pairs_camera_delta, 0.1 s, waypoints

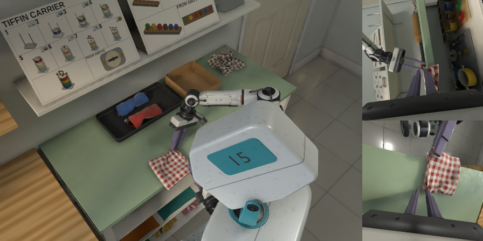R -27 115 1437, -29 80 52, -70 19 -69, 23. L 43 204 1361, -44 -67 61, -1 67 74, 13. Base. Camera 1942, 0 -67 -74

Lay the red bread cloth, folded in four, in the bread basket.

R: position x=+7 y=-8 z=-1 rotation rx=+0.0 ry=+0.0 rz=+0.0 | L: position x=+3 y=+5 z=-5 rotation rx=+0.4 ry=+0.0 rz=-0.1 | base forward=+0 left=+0 turn_left=+0.0
